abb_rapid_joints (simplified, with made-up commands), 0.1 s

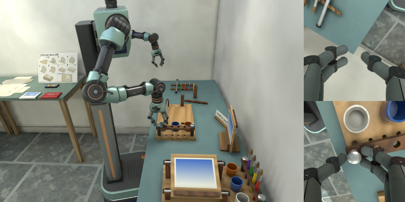R joints -38 33 128 26 -86 46, 226 -318 99, -1 0 -100, 90 -44 -1, 23, tips 0 -21 144, 12 19 146, -12 18 146. L joints -22 67 119 54 -75 41, 372 422 192, 15 3 -99, -97 -21 -15, 22, tips 0 20 146, 12 -19 147, -12 -19 146. Torso joints 865. Base. Camera 83 -1253 767, 11 87 -48, 99 -16 -6
T_ROB_R: MoveAbsJ [-37.9,33.0,128.3,25.7,-86.1,45.9], v10, fine, tool0;
T_ROB_R: g_MoveTo 22.9;
T_ROB_R: Set_thumb [0.0,-21.5,144.1];
T_ROB_R: Set_index [11.5,19.4,145.7];
T_ROB_R: Set_middle [-11.5,17.7,146.1];
T_ROB_L: MoveAbsJ [-22.3,67.2,119.5,53.9,-74.5,40.8], v10, fine, tool0;
T_ROB_L: g_MoveTo 21.9;
T_ROB_L: Set_thumb [0.0,20.0,145.5];
T_ROB_L: Set_index [11.5,-18.9,146.8];
T_ROB_L: Set_middle [-11.5,-18.9,146.4];
Set_torso [864.8];
Set_base [0.0,0.0,0.0];

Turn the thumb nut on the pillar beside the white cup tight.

T_ROB_R: MoveAbsJ [-38.1,33.6,128.9,26.0,-86.5,46.5], v30, fine, tool0;
T_ROB_R: g_MoveTo 22.7;
T_ROB_R: Set_thumb [0.0,-21.4,144.0];
T_ROB_R: Set_index [11.5,19.6,145.7];
T_ROB_R: Set_middle [-11.5,17.9,145.9];
T_ROB_L: g_MoveTo 21.6;
T_ROB_L: Set_thumb [0.0,19.8,145.7];
T_ROB_L: Set_index [11.5,-18.9,146.7];
T_ROB_L: Set_middle [-11.5,-19.1,146.3];
Set_base [0.0,-0.1,0.0];
